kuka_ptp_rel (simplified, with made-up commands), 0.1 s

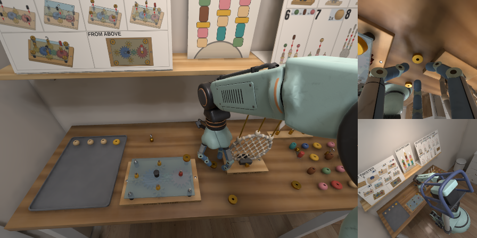R joints -12 7 102 -8 72 106, 398 56 48, -22 -14 -97, 1 -99 14, 41, tips 0 -28 146, 25 14 146, -25 15 146. Torso joints 28. Base. Head -3 42. Camera 105 206 518, 74 -4 -67, -5 -100 0

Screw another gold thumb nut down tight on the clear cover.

PTP_REL {A1 -0.02, A2 0.33, A3 0.15, A4 -0.02, A5 -0.46, A6 0.09}
GRIP(41.3)
